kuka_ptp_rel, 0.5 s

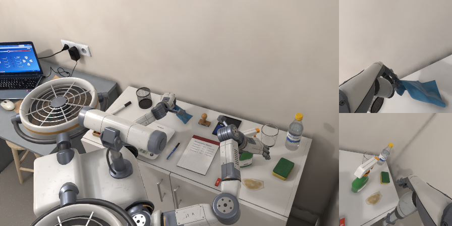R joints 99 16 -81 84 -117 88 -113, 531 9 232, 0 0 -100, 100 0 0, 96, tips 15 -12 123, 21 106 124, 4 106 125, -13 107 122, -28 104 102. L joints -20 45 31 113 -1 -69 57, 368 562 86, 23 40 -89, -47 -75 -46, 0, tips 16 -47 121, 20 -59 126, 3 -48 122, -10 -43 56, -22 -42 51. Torso joints 484. Camera 95 -703 1303, 14 70 -70, 95 -29 -10

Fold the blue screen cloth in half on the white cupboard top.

L: PTP_REL {A1 -4.89, A2 2.20, A3 5.23, A4 -3.22, A5 9.92, A6 10.12, A7 -6.50}
